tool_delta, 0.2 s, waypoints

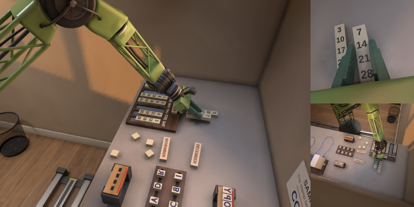R 200 664 718, 74 65 -16, -21 1 -98, 25. Base. Camera 702, 0 64 77, 100 0 0

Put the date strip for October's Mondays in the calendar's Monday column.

R502489474500500500489 B500500500
